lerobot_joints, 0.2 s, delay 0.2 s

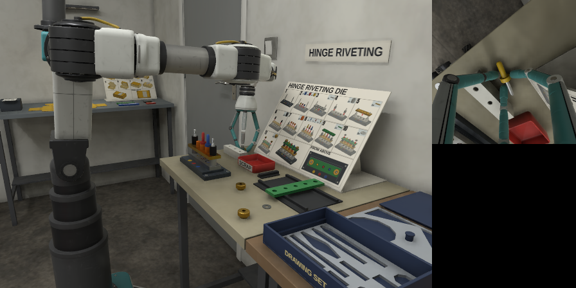R joints 92 3 -94 53 -90 93 -66, 605 76 15, -11 -9 -99, 45 -89 3, 24, tips 0 -18 200, 17 9 199, -15 9 200. Torso joints 280. Base. Camera 28 -931 356, 40 88 -27, 91 -42 0
{"j1.pos": 91.6, "j2.pos": 3.1, "j3.pos": -93.8, "j4.pos": 53.5, "j5.pos": -89.6, "j6.pos": 92.6, "j7.pos": -66.1, "grip.pos": 14, "thumb_x.pos": 0.0, "thumb_y.pos": -17.9, "thumb_z.pos": 199.6, "index_x.pos": 16.8, "index_y.pos": 9.4, "index_z.pos": 199.5, "middle_x.pos": -15.4, "middle_y.pos": 8.5, "middle_z.pos": 199.7, "t1.pos": 280.0, "forward.pos": 0.0, "left.pos": 0.0, "turn_left.pos": 0.0}

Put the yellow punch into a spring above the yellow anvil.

{"j1.pos": 91.6, "j2.pos": 3.1, "j3.pos": -93.8, "j4.pos": 53.5, "j5.pos": -89.5, "j6.pos": 92.6, "j7.pos": -66.0, "grip.pos": 0, "thumb_x.pos": 0.0, "thumb_y.pos": -7.5, "thumb_z.pos": 196.3, "index_x.pos": 3.6, "index_y.pos": 1.8, "index_z.pos": 195.2, "middle_x.pos": -2.5, "middle_y.pos": 1.4, "middle_z.pos": 195.4, "t1.pos": 280.0, "forward.pos": 0.0, "left.pos": 0.1, "turn_left.pos": 0.0}
